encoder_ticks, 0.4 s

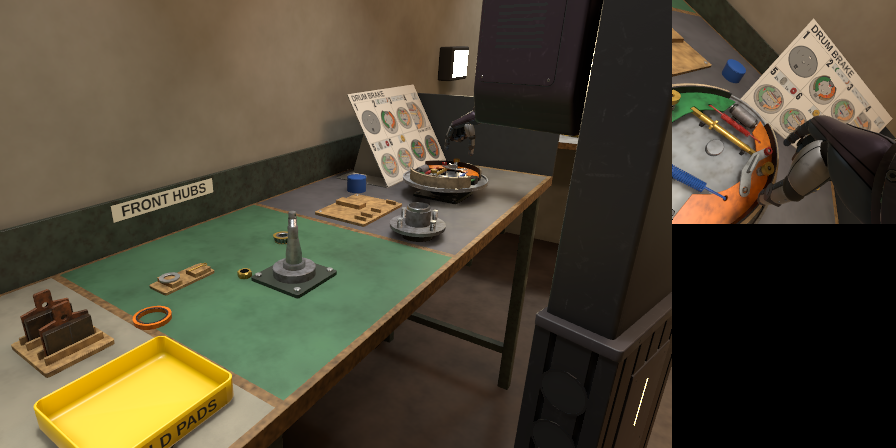R joints 80 72 -111 72 115 -20 -27, 522 -458 122, 8 -3 -100, 98 18 7, 43, tips 13 2 105, 13 78 106, 5 37 62, -8 33 56, -18 33 50. Torso joints 791. Base. Camera -311 668 412, 73 -58 -36, -63 -78 0
2963,2866,781,2866,3351,1819,1742,43,13,2,105,13,78,106,5,37,62,-8,33,56,-18,33,50,791,0,0,2048

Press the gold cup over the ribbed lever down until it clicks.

3043,2975,696,3052,2956,1958,2066,61,13,-11,103,13,89,104,5,36,62,-8,33,56,-17,33,50,790,0,0,2048
